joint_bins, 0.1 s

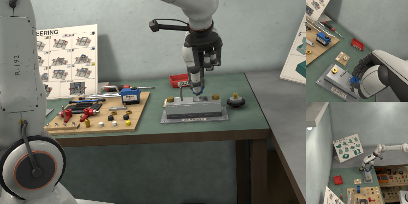R joints 38 2 110 24 57 -86, 542 -228 98, 2 1 -100, 98 19 2, 20, tips 21 44 176, 33 85 178, 8 86 178, -14 60 80, -31 59 73. Torso joints 409. Base. Camera -377 -433 400, 88 33 -34, 31 -94 -11

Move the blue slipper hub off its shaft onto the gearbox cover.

128 129 129 130 125 126 10 128 128 128 128 128 128 128 128 128 128 128 128 128 128 128 128 128 128 128
